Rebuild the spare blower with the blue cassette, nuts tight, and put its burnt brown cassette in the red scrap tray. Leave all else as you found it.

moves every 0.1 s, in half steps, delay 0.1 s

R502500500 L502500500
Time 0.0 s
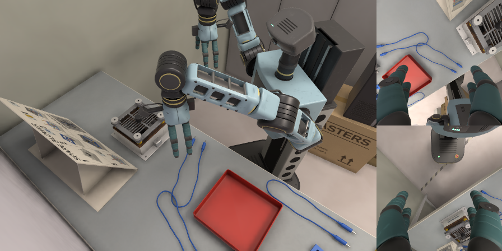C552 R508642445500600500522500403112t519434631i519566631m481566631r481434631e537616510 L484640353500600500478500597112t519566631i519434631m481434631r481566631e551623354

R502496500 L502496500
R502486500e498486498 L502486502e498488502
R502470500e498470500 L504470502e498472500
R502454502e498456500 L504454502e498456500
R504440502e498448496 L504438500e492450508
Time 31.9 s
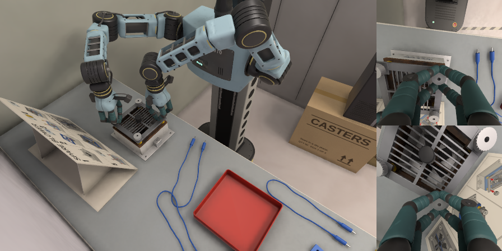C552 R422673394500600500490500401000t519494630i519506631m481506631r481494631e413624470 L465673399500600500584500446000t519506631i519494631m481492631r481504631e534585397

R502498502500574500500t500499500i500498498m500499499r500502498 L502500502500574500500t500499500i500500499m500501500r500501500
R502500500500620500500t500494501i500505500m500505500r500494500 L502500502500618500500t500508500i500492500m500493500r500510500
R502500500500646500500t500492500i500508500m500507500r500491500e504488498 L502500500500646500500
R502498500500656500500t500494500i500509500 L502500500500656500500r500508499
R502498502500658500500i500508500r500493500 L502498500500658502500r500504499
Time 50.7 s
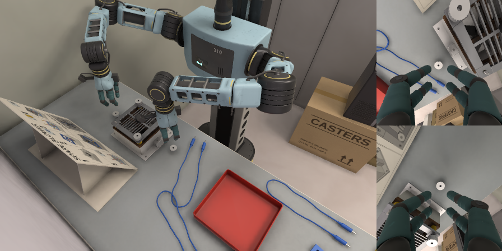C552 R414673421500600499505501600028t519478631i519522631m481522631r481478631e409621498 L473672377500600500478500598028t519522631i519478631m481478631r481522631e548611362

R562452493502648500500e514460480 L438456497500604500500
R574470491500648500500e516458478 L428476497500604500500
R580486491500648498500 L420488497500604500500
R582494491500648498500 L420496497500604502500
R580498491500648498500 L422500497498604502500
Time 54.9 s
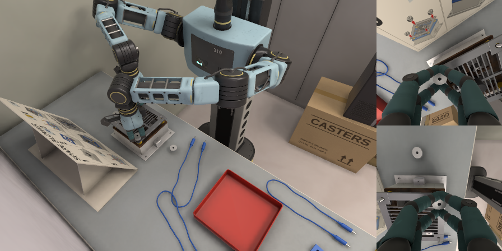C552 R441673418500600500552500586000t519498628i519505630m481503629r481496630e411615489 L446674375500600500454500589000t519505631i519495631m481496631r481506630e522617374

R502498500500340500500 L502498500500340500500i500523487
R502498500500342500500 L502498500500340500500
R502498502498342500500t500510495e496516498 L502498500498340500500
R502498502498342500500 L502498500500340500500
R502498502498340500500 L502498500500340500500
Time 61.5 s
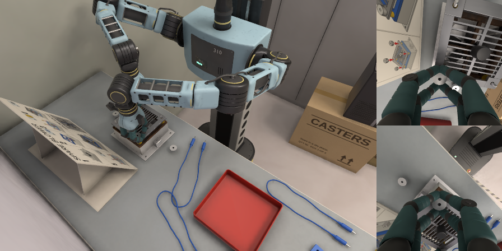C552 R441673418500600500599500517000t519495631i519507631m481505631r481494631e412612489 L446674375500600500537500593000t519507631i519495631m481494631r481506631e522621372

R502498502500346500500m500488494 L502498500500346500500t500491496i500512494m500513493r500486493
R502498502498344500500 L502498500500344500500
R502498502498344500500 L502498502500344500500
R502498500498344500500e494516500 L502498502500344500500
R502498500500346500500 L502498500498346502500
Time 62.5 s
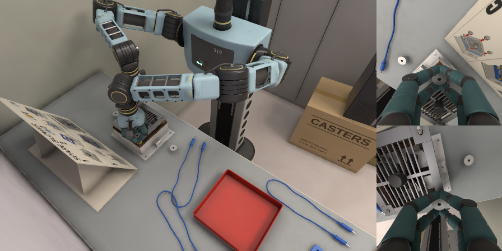C552 R441673418500600500430500572000t519495631i519506631m481505631r481494631e409620488 L446673375500600500402500478000t519506631i519495631m481494631r481505631e522614375

R502498500500344500500 L502498500500344500500
R502498500500344500500e498512494 L502498500500346500500
R502498500500346500500 L502498500500346500500
R502498500500346500500 L502498500500346502500
R502498500500346500500 L502498500500346502500
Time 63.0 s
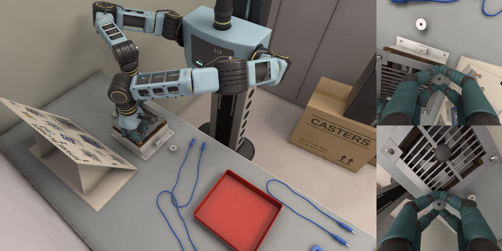C552 R441673418500600500404500471000t519495631i519506631m481505631r481494631e409622487 L446673375500600500474500403000t519506631i519495631m481494631r481505631e522611378

R502498500500346500500e498512498 L502498500500346500500e494480522
R502498502498346500500 L502498500500344500500
R502498502498344500500 L502498500500344500500
R502498500500352500500 L502498500500352500500
R502498500500392500500e500506494 L502498498500394502500
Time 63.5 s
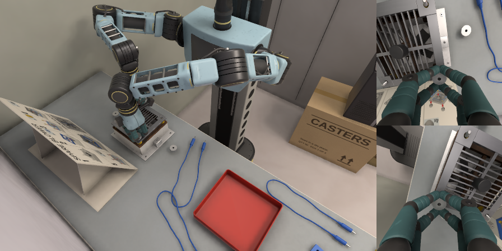C552 R441673418500600499480500402000t519495631i519507631m481505631r481494631e408625487 L445673375500600500574500432000t519506631i519495631m481494631r481505631e521606382

L502498500500440502500
hold
Rt500506497i500488494m500490495r500511495
Rt500505498i500490496m500492497r500509496
hold
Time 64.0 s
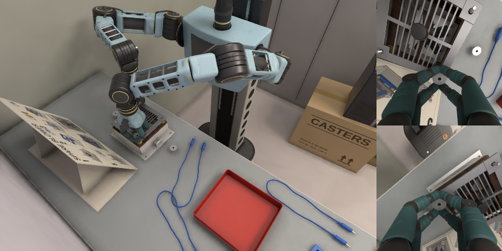C552 R441673418501600500527500404000t519495631i519507631m481505631r481494631e408626487 L445673375500600500596500474000t519506631i519495631m481494631r481505631e521605384

R502500500500526502500t500504498i500492496m500493497r500508496 L504500500500528500500t499492497i500510495m500512495r500489495
R502500500500574502500t500499499i500498498m500499498r500502498 L504500500500576500500t499499498i500503497m500504497r500497497
R504500500500618500500t500493500i500505499m500506500r500495500 L504500500500620498500t499505500i500494500m500495500r500506500
R504498500500646500500t500492500i500508500m500508500r500492500e502488502 L502500500500646498500t500508500i500492500m500492500r500508500
R502498500500656500500 L502498500500656500500t500507501i500493501m500490501r500509501
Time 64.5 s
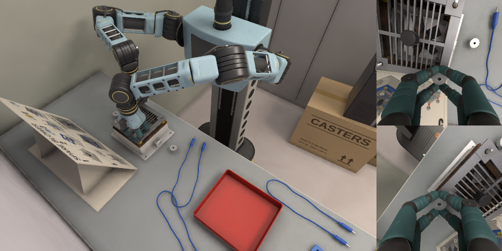C552 R441673418500600500496500400000t519492630i519507631m481507631r481493631e408626487 L446673375500600500583500445000t518507630i519493630m481495630r481506630e521606382

R502498502500658500500i500507501r500494501 L502498500500658500500t500506501i500494501m500492501
R502498502500658500500i500502500r500498500e504484502 L504498500500660500500t500502500i500498500m500497500r500503500
R504498502500660500500 L504498500500660500500i500499500r500501500
R504498500500660500500 L504500500500660500500m500501500
R504500500500660500500e504484502 L502500502500660500500e500516490
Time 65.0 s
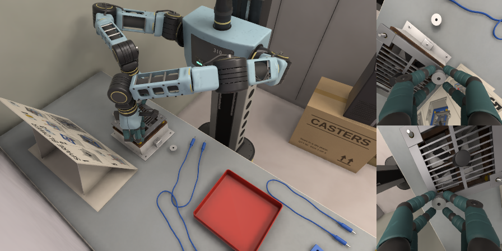C552 R441673418500600500409500458012t519486631i519515631m481514631r481486631e408623487 L445673375500600500488500401012t519515631i519486631m481485631r481514631e522611378

R502500500500658500500 L502500502500658500500
R502500502500658500500 L502498500500658500500
R502498502500660500500e506482502 L504498500500658500500
R504498500500660500500 L504498500500660502500
R504498500500660500500 L504500500500660502500
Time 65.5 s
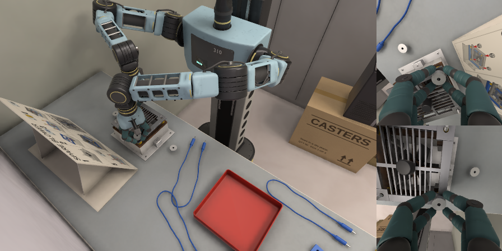C552 R441673418500600500423500564012t519486631i519514631m481514631r481486631e409620488 L445673375501600500405501467012t519514631i519486631m481486631r481514631e522614376

R504498500500660500500 L504500500500660500500
R502498500500658500500e506482500 L502500500500660500500
R502500502502658500500 L502500502500660500500
R502498500502658500500 L502498502500658500500
R504498500502660500500e508478500 L504498500500658500500
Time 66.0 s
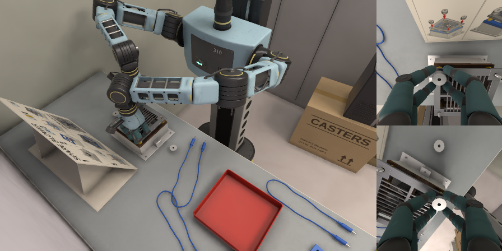C552 R441673418500600499524500597012t519486631i519514631m481514631r481486631e410616489 L445673375500600500430500571012t519514631i519486631m481486631r481514631e522618374

R502498500500660500500 L504498500500658500500
R502500502500660500500 L504500500500660500500e500512496
R502500502500660500500 L504500500500660500500
R502498500500660500500e510478498 L502498500500660500500
R504498500500660500500 L502498500500660500500
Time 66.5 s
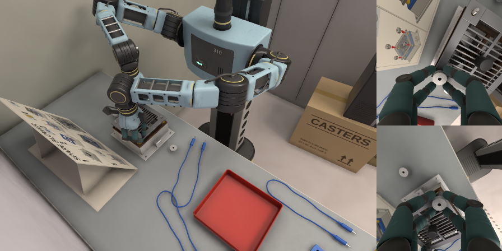C552 R441673418500600500598500520012t519486631i519514631m481514631r481486631e412612489 L446673375500600500534500594012t519514631i519486631m481486631r481514631e522621372

R504498500500658500500 L502500502500660500500
R502498500500632500500e512478500 L504500500500632500500
R502498500500584498500 L504500500500584500500
hold
R502498502500514500500
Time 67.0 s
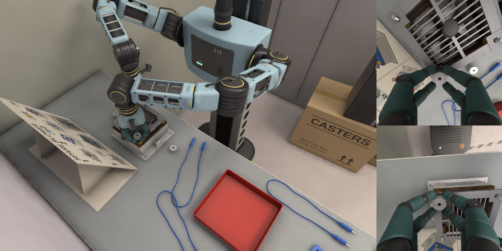C552 R441673418500600500571500430012t519486631i519514631m481514631r481486631e414608489 L446673375500600500597500524012t519514631i519486631m481486631r481514631e522623371

L502498502
hold
R504500500 L502498502500500500500
hold
Rt500504500i500496500m500495500r500504500 Lt500496500i500505500m500505500r500495500
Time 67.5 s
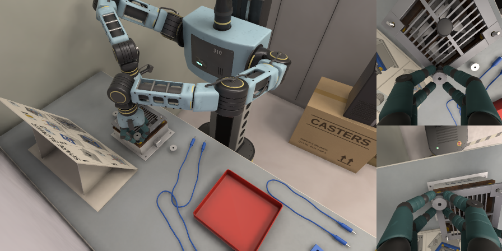C552 R441673418500600500567500425012t519486631i519514631m481514631r481486631e414608490 L445673375500600500598500518012t519514631i519486631m481486631r481514631e522623372

R502498500500496500500 L504500500500496500500
R502498500500492500500t500504500i500496500r500504500 L504500500500492500500t500496500m500505500r500495500
R502498500500488500500t500504500i500496500m500495500r500504500 L504500500500490500500t500496500i500505500m500505500r500495500
R502500502500486500500t500504500i500496500m500495500r500504500 L502498500500488500500t500496500i500505500m500505500r500495500
R502500502500480500500t500504500i500496500m500495500r500504500 L502498500500480500500t500495500i500505500m500505500r500495500
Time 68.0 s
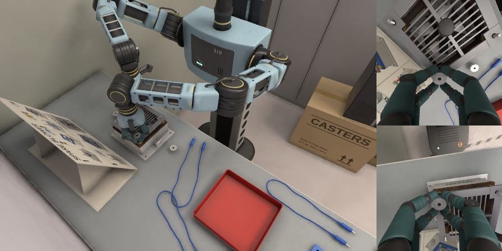C552 R441673418500600500570500428002t519491631i519510631m481508631r481491631e414608489 L446674375500600500598500522002t519510631i519491631m481492631r481509631e522623372

R502500502500468500500t500504500i500495500r500504500 L502498500500466500500t500495500
R504498500500430500500t500501500i500497499m500496499r500503499 L504500500500430500500t500497499i500505498m500506498r500494498e498490504
R504498500500392500500t500505498i500492497m500491496r500508497 L504500500500392502500t500495498i500508497m500508497r500492497
R504498500500364500500 L502498500500364502500t500494497i500509496m500509496r500491496
R502500500500352502500t500506498i500491496m500491496r500509496e490520496 L504498500500350502500t500493497i500509496m500511495r500490495
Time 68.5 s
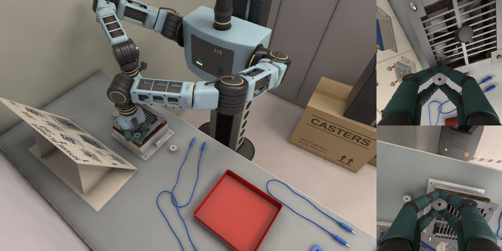C552 R441673418500600500594500465000t519494631i519507631m481505631r481492631e413610489 L445674375500600500579500561000t519507631i519494631m481494632r481506632e522622372

R502500502500348502500t500506497i500490495m500490495r500511495 L504498500500346500500i500510496m500512495r500489495
R502498502500346502500i500489495m500489495r500512495 L504498500500346500500t500492496i500511495m500513494r500487494
R502498500500344500500t499507497i500488494m500488494r500513494e492518496 L502498500500346500500t500491496i500512494m500514493r500486493
R502498500500344500500t499508496i500486493m500487493r500514493 L502498502500346502500i500513493m500515492
R502498500498346500500 L502498502500346502500t500491496r500485493
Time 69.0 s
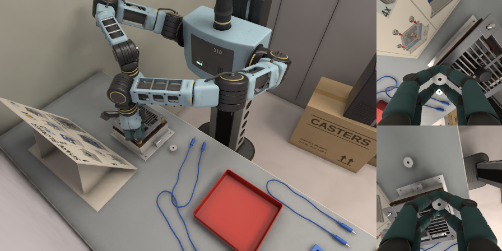C552 R441673418500600500576500565000t519495630i519507631m481505631r481493631e411614489 L446673375500600500484500599000t519507631i519495631m481494632r481506631e522620373

R502498502498346500500 L502498502500344502500
R502500502498346500500e496516498 L502498500500344500500e496484512
R502498500500344500500 L502498500500344500500
R502498500500344502500 L502498500500346500500
R502498500500344502500 L502498500500346500500
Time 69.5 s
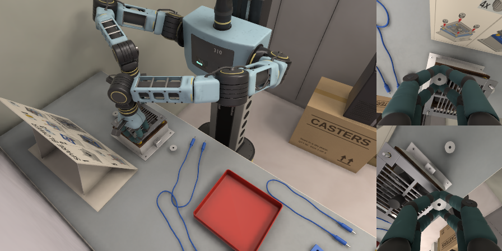C552 R441673418500600500477500597000t519495630i519507631m481504631r481493631e410618488 L446673375500600500405500531000t519507631i519496631m481494632r481505631e523617374

R502498500498346500500e496514498 L502498500500346500500
R502498502498346500500 L502498500500344500500
R502498502500346500500 L502498500500344500500
R502498500500346500500 L502498500500346500500e494480516
R502498500500346500500i500487494 L502498500500346500500
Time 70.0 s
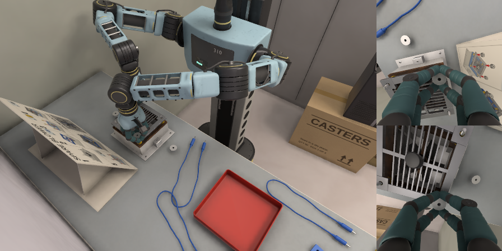C552 R441673418500600500403500525000t519495630i519507631m481504631r481493631e409621488 L446673375500600500428500430000t519507631i519495631m481494632r481505631e522613376

R502498500500344500500 L502498500500346500500
R502498502500344500500e498512496 L502498498500344500500
R504500500500346500500 L502498498500344500500
R502498502500346500500 L502498500500346500500
R502498500500346500500e498510496 L502498500500346500500
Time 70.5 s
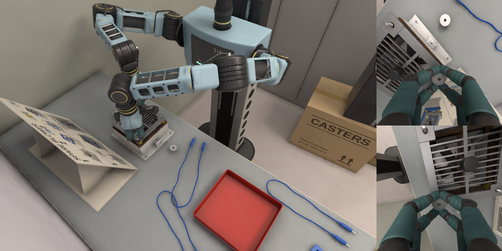C552 R441673418500600500433500426000t519495630i519507631m481504631r481493631e408624487 L446673375500600500528500404000t519507631i519495631m481494632r481505631e522609379

R502498500500344500500 L502498500500346500500
R502498500498352500500 L502498500500352500500
R502498500498394500500 L502498498498392500500
R502500502500440500500
hold
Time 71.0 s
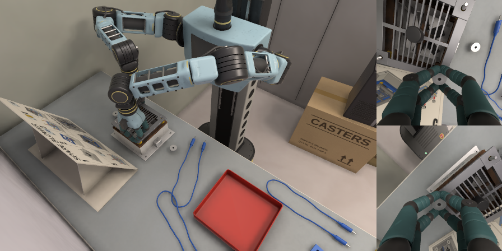C552 R441673418500600499522499402000t519495630i519507631m481504631r481493631e408627487 L445673375500600500595499468000t519507631i519495631m481494632r481505631e521606383

Rt500506498i500488495m500489495r500512495 L504498500500494502500
Rt500505498i500490496m500491496r500510496
hold
Rt500506497i500489495m500489495r500511495
Ri500487494m500488494r500513494
R502498500500528500500t500505498i500489495m500490495r500511495 L502498500500528500500t499495498i500506497m500508496r500494496
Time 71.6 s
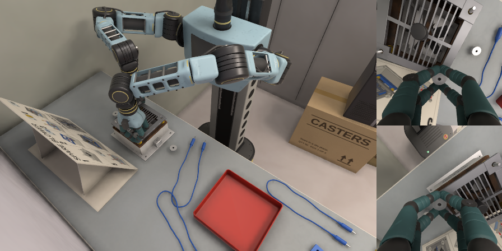C552 R441673418500600500528500404000t519495631i519507631m481505631r481493631e408627487 L445673375500600500596500473000t519507631i519495631m481494632r481505631e521605383

R504498500500574500500t500499499i500496497m500497497r500504497e502490500 L502500500500574500500t499500500i500499500m500500499r500501500e498510494
R504500500500618500500t500493500i500504499m500506499r500495499 L502500500500618500500t500507500i500491500m500492499r500509499
R502500500500644500500t500491500i500507500m500508500r500492500 L504498500500644500500
R502498500500656500500i500507501m500510501r500490502e504484502 L504498498500656500500t500507500
R502498500500660500500i500507501m500508501r500491501 L504500500500658500500t500505500r500503500
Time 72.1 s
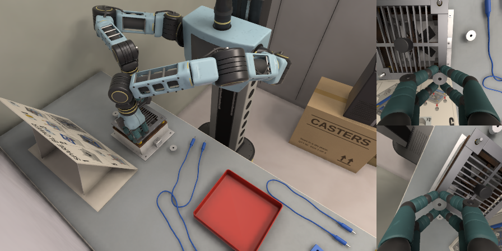C552 R441673418500600500476500403003t519490630i519509630m481509630r481492630e408625487 L445673375500600500570500428005t519511631i519489631m481489631r481511631e522607381

R502498500500660500500i500504500m500503500r500497500 L502500500498660500500t500501500
R504498502500660500500i500501500 L504500502498660500500
R504498502500660500500m500499500r500501500e504484500 L502498502498660500500
R504498500500660500500m500499500r500501500 L504498502500658500500
R502498500500658500500 L502498500500658500500
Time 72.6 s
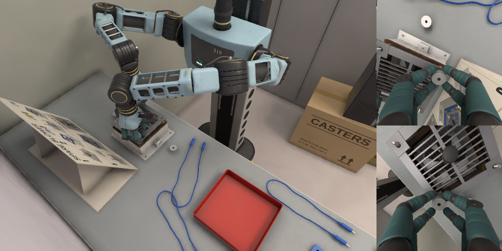C552 R441673418500600500402500480013t519486631i519514631m481515631r481485631e409623488 L445673375500600500466500406012t519514631i519486631m481486631r481514631e522611377

R502500500500658500500r500501500e506482500 L504500500500658500500
R502500500500658500500 L502500500500660500500e498516494
R504498502500660500500 L504500500500660500500
R504498502502660500500 L504498500500660500500
R504498502502660500500 L504498500500660500500
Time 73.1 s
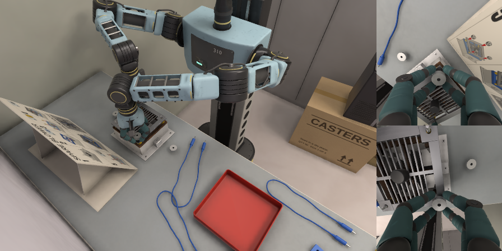C552 R441673418500600499439501579012t519486631i519514631m481514631r481486631e410619488 L445673375500600500401500490012t519514631i519486631m481486631r481514631e522615375

R502498500500660500500e508480498 L502498500500658500500
R502500500500658500500 L502500500500658500500
R502498500500658500500 L502500502500658502500
R504498500500658500500 L504500502500660500500
R502498500502660500500e508480498 L504498502500660500500
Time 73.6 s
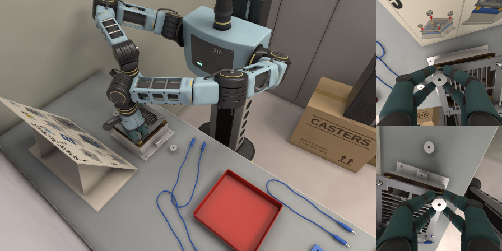C552 R441673418500600499545500589012t519486631i519514631m481514631r481486631e411616489 L445673375500600500447500585012t519514631i519486631m481486631r481514631e522619373

R502500500502660500500 L504498500500660500500
R502500500500660500500 L504500500500660500500
R502498500500660500500e510476500 L502500500500660500500
R504498502500660500500 L502500500500658500500
R504498502500660500500 L502500500500658500500
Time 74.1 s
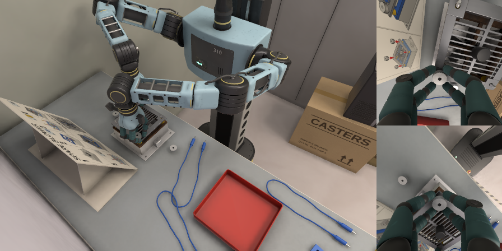C552 R441673418500600500600500498012t519486631i519514631m481514631r481486631e412612489 L446673375500600500554500584012t519514631i519486631m481486631r481514631e522622372

R502498502500632500500 L504498500500632500500
R502498500500584500500 L504498500500586500500
hold
hold
hold
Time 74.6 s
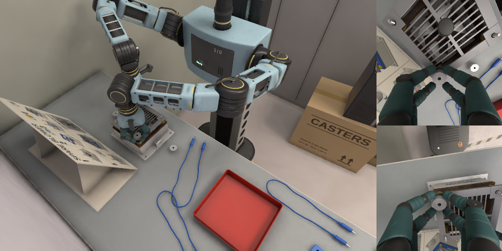C552 R441673418500600500568500427012t519486631i519514631m481514631r481486631e414608489 L446673375500600500598500519012t519514631i519486631m481486631r481514631e522623371

L502500502
R502500500500500500500
hold
R502500500500498500500t500504500i500495500m500495500r500504500 L502498500500498500500t500495500i500505500m500504500r500495500
R504498502500494500500 L504498500500494500500
R504498502500490500500t500504500m500495500r500504500 L504498500500490500500t500495500m500504500r500495500
R504498502500488500500t500504500i500495500m500495500r500505500 L504498500500488500500t500495500i500505500m500504500r500495500
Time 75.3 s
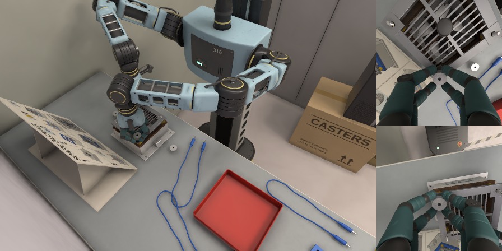C552 R441673418500600500568500426007t519488631i519511631m481512631r481488631e414608489 L445673375500600500598500519006t519511631i519489631m481488631r481511631e522624371

R502500500500484500500t500504500i500495500m500495500 L502498500500484500500t500495500i500505500m500504500r500495500e500496504
R502500500500476500500t500504500i500495500m500495500r500505500 L502500500500476500500t500495500i500505500m500504500r500495500
R502500500500450500500t500504500r500504500e500502498 L502500500500450500500m500504500
R502498500500412500500t500503499i500495498m500495498r500505498 L504500500500410502500t500496498i500504498m500503499r500496498
R502498500500376500500t500506497i500489495m500490495r500510495 L502500500500376502500t500493497i500510496m500508497r500491496
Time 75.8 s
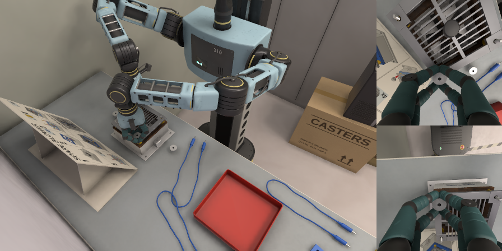C552 R441673418500600500578500438000t519493631i519507632m481507632r481492632e413609489 L445673375500600500594500534000t519507632i519493632m481492631r481506632e522623372

R502498500500356500500t500507497i500487494m500488494r500512494 L502498500500356502500t500489495i500514493m500513494r500486493
R502498500498348500500t500507497i500486494m500487494r500513494 L502498500500348500500i500515493m500514493r500486493e500484508
R502498502498346500500t500508497i500485493m500487494r500514494 L504498500500346500500i500514493
R502498502498346502500e494516498 L502498500500346500500
R502498500500346502500 L502498500500346500500m500513494
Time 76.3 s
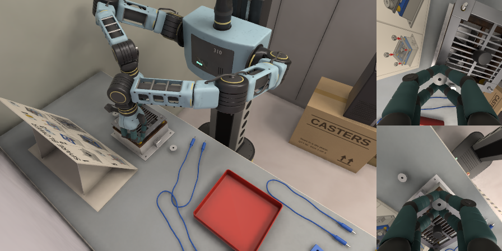C552 R441673418501600500596499527000t519494631i519506632m481505631r481493631e412613489 L446673375500600500527500596000t519506631i519495631m481493631r481505631e522620372

R502498500500346502500r500514493 L502498500500346502500t499490495
R502500500500346500500m500487493 L502498502500344502500
R502500500500344500500e494514498 L502498500500344502500
R502498500498344500500 L502498500500344500500
R502498500498346500500 L502498500500346500500r500490495
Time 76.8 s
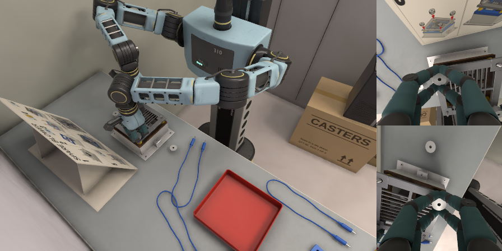C552 R441673418500600500521500598000t519495631i519506632m481505631r481494631e410617488 L446673375500600500427500568000t519506631i519495631m481495631r481502630e523618373

R502498500498346500500 L502498500500346500500e496482512
R502500500500346500500 L502498500500346500500
R502498500500344502500 L502498500500346500500
R502498500500344502500e496514496 L502498500500346500500
R502498500500346500500 L502498498500344500500
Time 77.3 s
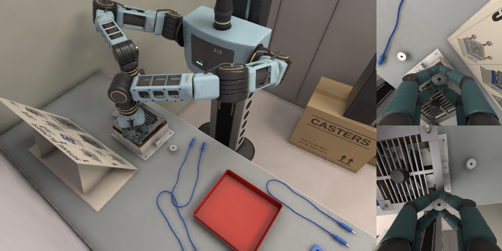C552 R441673418500600500423500564000t519495631i519506632m481505631r481494631e409620488 L446673375500600500405500468000t519506631i519495631m481494631r481502630e522614375

R502498500500346500500 L502498500500344500500
R502500500500346500500e496514498 L502498500500344500500
R504500500498344500500 L502498500500346500500
R504498502500344500500 L502498500500346500500e494478522
R502498502500346500500 L502498500500346500500
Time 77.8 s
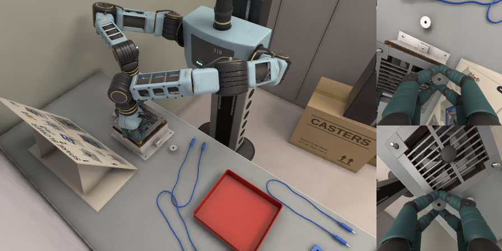C552 R441673418500600500408500461000t519495631i519506632m481505631r481494631e408623487 L446673375500600500485500401000t519505631i519494631m481493631r481502630e522611378

R502498500500346500500e498510496 L502498500500346500500
R502498500500346500500 L502498500500344502500
R502500500500344500500 L502498500500344502500
R502500500500370500500 L502498500500370500500
R502500502500418500500 L502498500500418500500
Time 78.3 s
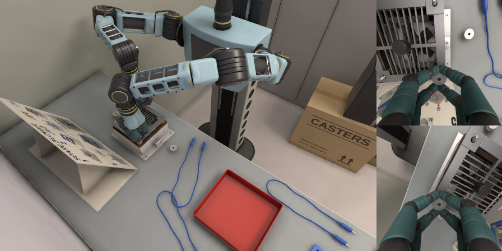C552 R441673418500600500491500400000t519495631i519506632m481505631r481494631e408626487 L445673375500600500581500441000t519506631i519495631m481494631r481502630e521606382

hold
hold
R502498500500496500500t500505498i500489495m500490496r500510496
hold
hold
